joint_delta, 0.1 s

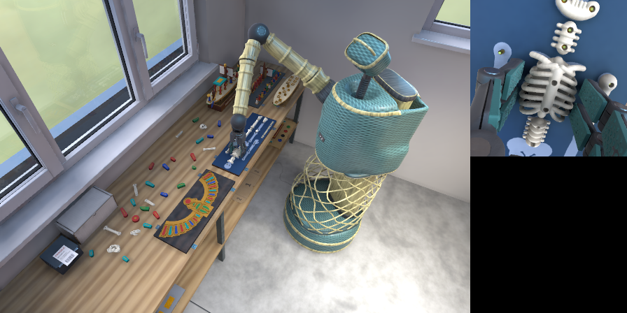R joints 131 30 31 120 -70 -45 17, 630 -168 25, 1 0 -100, 72 -70 1, 63. Torso joints 525. Base. Camera 996 1053 1348, -19 -65 -73, -96 27 1

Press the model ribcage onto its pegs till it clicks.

R508502502501508494495510 B500500500
